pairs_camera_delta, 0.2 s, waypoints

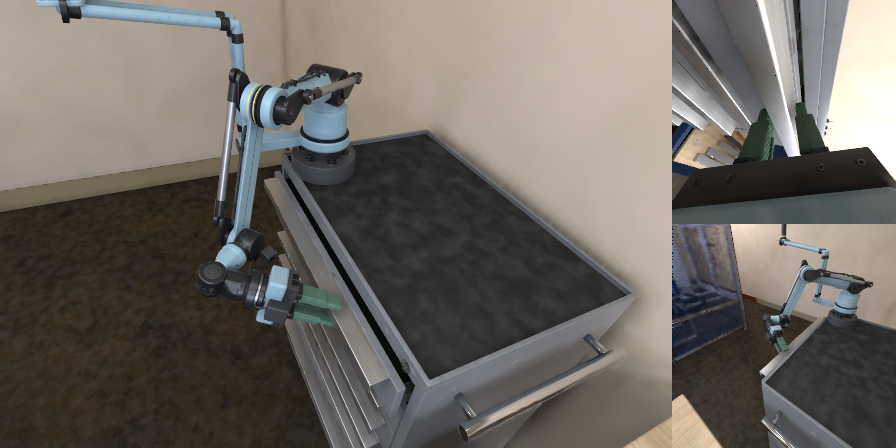R -9 155 688, 94 29 20, 35 -79 -50, 30. Camera 630, 6 -76 -65

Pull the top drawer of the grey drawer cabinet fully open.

position x=-24 y=+7 z=-8 rotation rx=-0.9 ry=-0.6 rz=+0.8 grip=-9
